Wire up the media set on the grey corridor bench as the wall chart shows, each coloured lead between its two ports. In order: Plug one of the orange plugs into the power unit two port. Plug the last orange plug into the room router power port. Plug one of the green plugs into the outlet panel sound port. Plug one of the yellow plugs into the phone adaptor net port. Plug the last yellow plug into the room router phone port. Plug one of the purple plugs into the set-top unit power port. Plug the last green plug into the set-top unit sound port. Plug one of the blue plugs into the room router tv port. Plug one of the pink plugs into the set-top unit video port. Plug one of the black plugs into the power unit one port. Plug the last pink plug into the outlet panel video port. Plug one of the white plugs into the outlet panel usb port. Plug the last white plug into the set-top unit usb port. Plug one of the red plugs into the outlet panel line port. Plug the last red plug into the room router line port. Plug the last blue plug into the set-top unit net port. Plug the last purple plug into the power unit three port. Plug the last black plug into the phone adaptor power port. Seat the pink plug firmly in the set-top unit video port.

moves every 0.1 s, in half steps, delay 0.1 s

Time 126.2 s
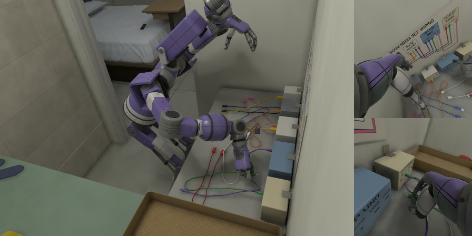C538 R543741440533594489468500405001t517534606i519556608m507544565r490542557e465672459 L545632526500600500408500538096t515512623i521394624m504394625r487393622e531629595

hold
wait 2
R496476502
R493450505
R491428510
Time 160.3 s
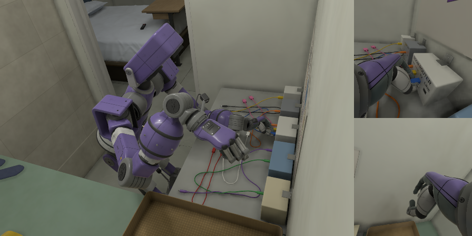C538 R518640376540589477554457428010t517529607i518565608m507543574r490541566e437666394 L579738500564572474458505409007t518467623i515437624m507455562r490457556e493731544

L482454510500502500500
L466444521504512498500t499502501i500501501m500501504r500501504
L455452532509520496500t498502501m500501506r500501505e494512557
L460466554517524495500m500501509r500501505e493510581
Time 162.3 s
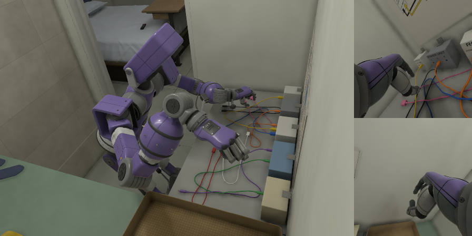C538 R518640376540589477554457428010t517529607i518565608m507543574r490541566e437666394 L565727556539587531420549465018t515476624i516430626m506456574r490460566e493717599

L497508549530504520500
L497510549530504520500
L499512548531504522500
L499514548530502524500
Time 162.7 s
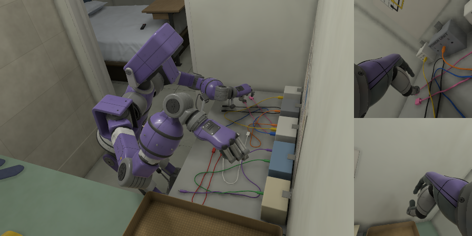C538 R518640376540589477554457428010t517529607i518565608m507543574r490541566e437666394 L564728567529583548413543478018t515476624i516430626m506456574r490460566e493711605

L499516544528502525500e505474517
L499522539526502526500
L500528537524504527500
L501532532523504527500
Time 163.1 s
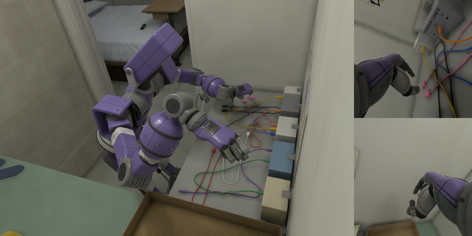C538 R518640376540589477554457428010t517529607i518565608m507543574r490541566e437665394 L563732577515575564406530487018t515476624i516430626m506456574r490460566e493707607

L501534528521504530500
L501538523520504531500
L500536520517504530500
L499522513510502519500
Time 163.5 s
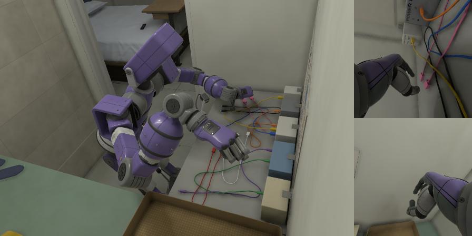C538 R518640376540589477554457428010t517529607i518565608m507543574r490541566e437665394 L563739583502567574401511493018t515476624i516430626m506456574r490460566e494707607

L500508504
hold
hold
hold
L502522506
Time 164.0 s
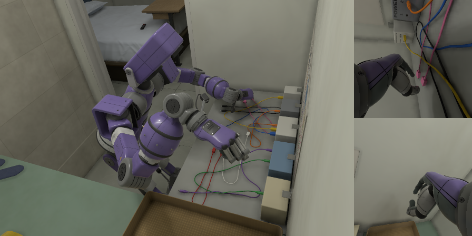C538 R518640376540589477554457428010t517529607i518565608m507543574r490541566e437665394 L563741584499564577400505494018t515476624i516430626m506456574r490460566e494707606

L505542511
L504544509
L502532504
L500518500
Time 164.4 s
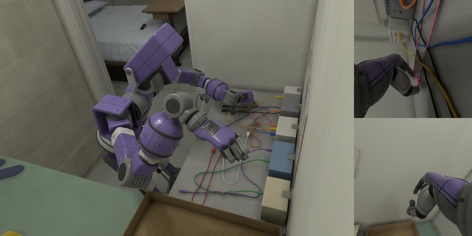C538 R518640376540589477554457428010t517529607i518565608m507543574r490541566e437665394 L563748586499564577400505494018t515476624i516430626m506456574r490460566e493709606

hold
hold
Lt501498501i499503500
Lt501496501i499505500
Li500506500
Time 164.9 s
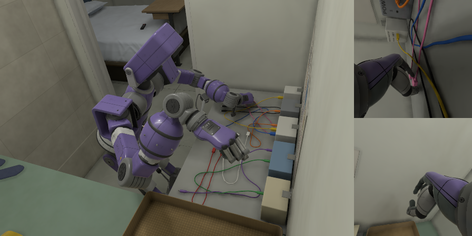C538 R518640376540589477554457428010t517529607i518565608m507543574r490541566e437665394 L563749586499564577400505494018t514476624i515430626m506456574r490460566e493710606

Lt501494500i500506500
Lt502493500i501506500
Li501506500
Lt502494500i501507500
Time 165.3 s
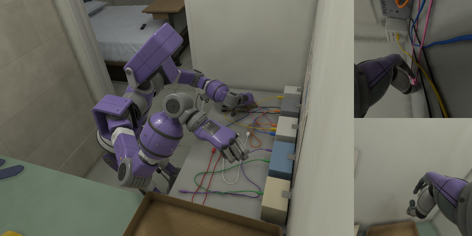C538 R518640376540589477554457428010t517529607i518565608m507543574r490541566e437665394 L563749586499564576400505494009t513471625i515438626m506456574r490460566e493710606

Lt502494498i501506498
Lt502489496i501510496m500500497r500500497
Lt503487495i502512495
L500500500t502491498i501507498m500500497r500500497
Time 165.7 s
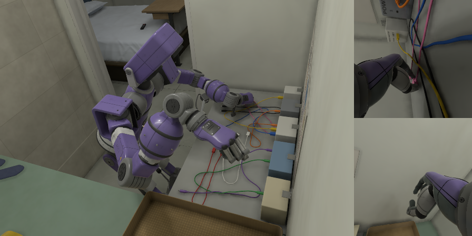C538 R518640376540589477554457428010t517529607i518565608m507543574r490541566e437665394 L563749586499564576400505494007t514470625i516439626m506456573r490460565e493710606

L500492500t502493498i501505498m500500497r500500497
L500482500m500500497r500500497
L502466499m500500497
L500454500t501494499m500500497r500499498e511480506
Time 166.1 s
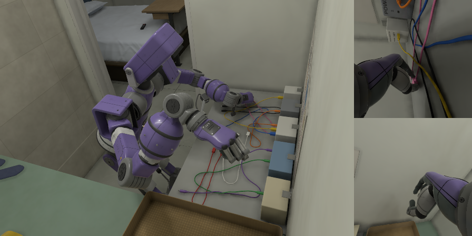C538 R518640376540589477554457428010t517529607i518565608m507543574r490541566e437665394 L563747586499564576400505494007t515469624i516439625m506456569r490460561e493709606

L500448500e512476508
L500450500
L500468500
hold
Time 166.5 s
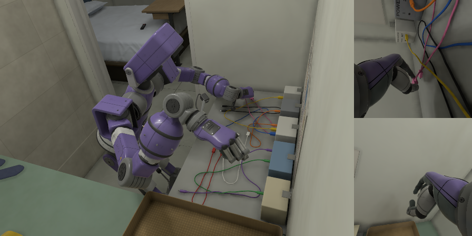C538 R518640376540589477554457428010t517529607i518565608m507543574r490541566e437665394 L563737585499564576400505494007t515470625i516439625m506456567r490459559e495705608

hold
hold
L501472493500510500500t501491498i501509498m500500499r500499499
L503444488500524500500t501490497m500499498r500499498
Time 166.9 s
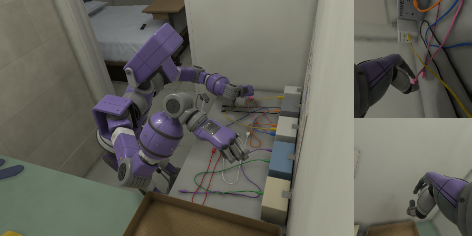C538 R518640376540589477554457428010t517529607i518565608m507543574r490541566e437666394 L563736586499564577400505495007t515470625i516439625m506456567r490459559e495704608

L504420483500532500500t501489497i501511497m500500497
L501414482501536502500m500499498r500499498
L502410480501538502500m500500498
L503410477500538500500t501488497i502513496
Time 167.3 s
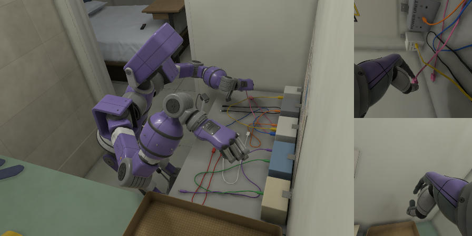C538 R518640376540589477554457428010t517529607i518565608m507543574r490541566e437665394 L565720582517564575402505518007t515469624i515439626m506455564r490457557e494693615

L503410472500538500500t501486496i503515495m500500499r500500499
L502410469500540500500t501484495i503517494
L502412464500540500500t501481494i503518493e495448519
L501418461498538501500t502480493i503520492e498462512
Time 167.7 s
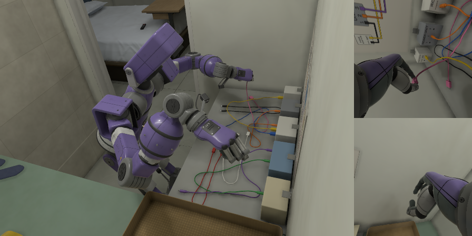C538 R518640376540589477554457428010t517529607i518565608m507543574r490541566e437666394 L566701575537564568411504545007t514469624i516439626m506455563r490457556e493683620

L498420455498538501500e506476499
L499424451500538500500e514488492
L496430445500538500500e522500484
L495432437500538500500e532506473
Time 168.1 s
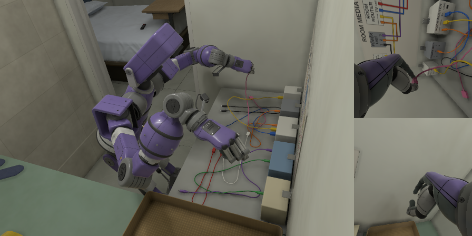C538 R518640376540589477554457428010t517529607i518565608m507543574r490541566e437666394 L566685565554564555426504567006t514469624i516440625m506455563r490457556e496680618

L490442430500538500500
L488452425501538502500
L485462419501540502500
L483472418500538500500
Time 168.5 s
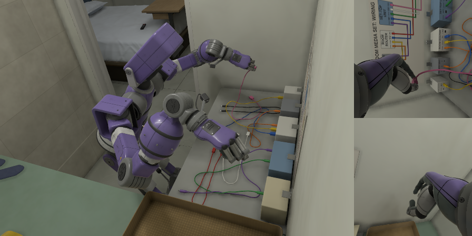C538 R518640376540589477554457428010t517529607i518565608m507543574r490541566e437665394 L565673550566564538447503585006t513469624i516440625m506455563r490457556e505682610

L480480417500538500500
L477486414500538500500t503483495i502517494
L476494413500540500500t503489497i501511496
L476500413500540500500t503491498i501509497
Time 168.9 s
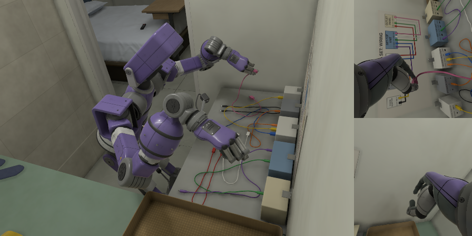C538 R518640376540589477554457428010t517529607i518565608m507543574r490541566e437665394 L560669531574564519473503596006t514469624i516440625m506455563r490457556e512684601

L477504414498538501500
L477508414498538501500t501491497
L477514416500538500500
L477520416500540500500
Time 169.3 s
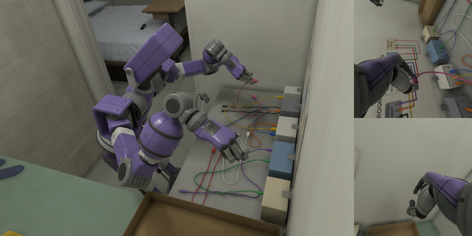C538 R518640376540589477554457428010t517529607i518565608m507543574r490541566e437665394 L556670513577564498500503600007t515469624i516439625m506455563r490457556e516687591

L477528416500540500500t501489497i501510497
L478534418500538500500
L481538421500536500500t502487497i502512496
L482542421500532500500t501490498i501509497
